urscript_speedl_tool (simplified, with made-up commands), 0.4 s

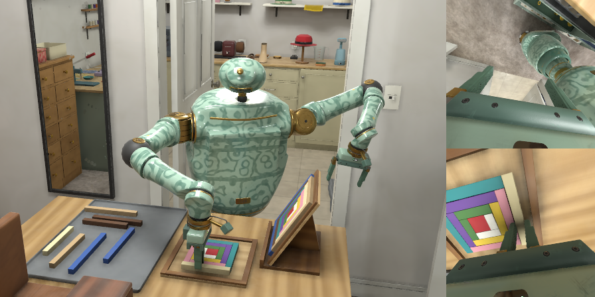R -54 768 1188, -1 100 0, -19 0 -98, 18. L 468 695 1643, -19 96 19, -98 -19 0, 110. Base. Camera 806, 1 33 94, 100 -2 0

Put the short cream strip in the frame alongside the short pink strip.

right: speedl(in_tool([-0.004, 0.001, -0.015, 0.00, 0.00, 0.04]), a=5)
right: rq_move(189)
left: speedl(in_tool([0.000, 0.000, 0.000, 0.00, 0.00, 0.00]), a=5)
left: rq_move(0)
set_base([0.000, 0.000, 0.000])
